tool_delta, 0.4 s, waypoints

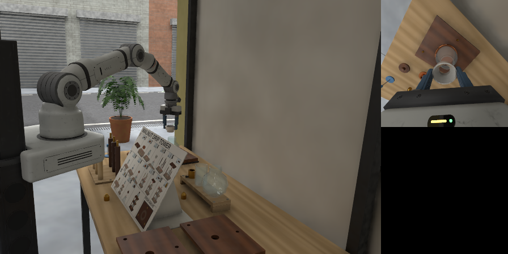R -99 388 1698, 0 100 -1, 94 0 -35, 57. Base. Camera 1293, 1 22 98, 100 -3 0

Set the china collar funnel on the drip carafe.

R506508521500501500493 B500500500
